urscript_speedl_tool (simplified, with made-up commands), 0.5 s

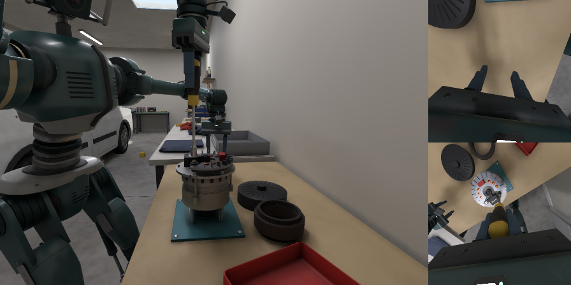R -50 -43 509, -2 100 2, -27 2 -96, 29. L 10 194 807, 0 100 0, -99 -1 17, 52. Base. Camera 327, 0 19 98, 100 0 0

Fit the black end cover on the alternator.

right: speedl(in_tool([0.036, 0.148, -0.020, 0.00, 0.03, 0.38]), a=5)
right: rq_move(255)
left: speedl(in_tool([0.100, -0.135, 0.006, 0.00, 0.00, -0.18]), a=5)
left: rq_move(135)
set_base([0.000, 0.000, 0.000])
